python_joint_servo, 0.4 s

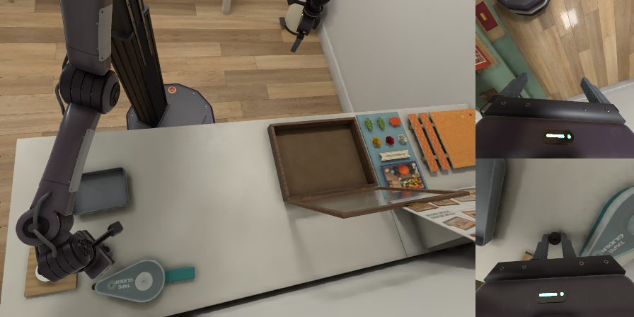R joints -4 24 81 57 -42 -78 75, 144 -691 16, 0 0 -100, 90 -43 0, 25. L joints 6 1 10 84 -5 -90 -5, 481 286 48, 0 0 -100, 0 100 0, 110. Torso joints 871. Base. Camera 365 -578 777, 6 35 -94, 94 31 17
right.servo_j([-0.072, 0.422, 1.411, 1.003, -0.726, -1.359, 1.307])
right.gripper.move(0.025)
left.servo_j([0.112, 0.018, 0.168, 1.462, -0.089, -1.575, -0.079])
left.gripper.move(0.110)
torso.move(0.871)
base.move(0.000, 0.000, 0.000)

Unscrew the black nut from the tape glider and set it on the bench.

right.servo_j([-0.073, 0.423, 1.409, 1.001, -0.725, -1.355, 1.305])
right.gripper.move(0.040)
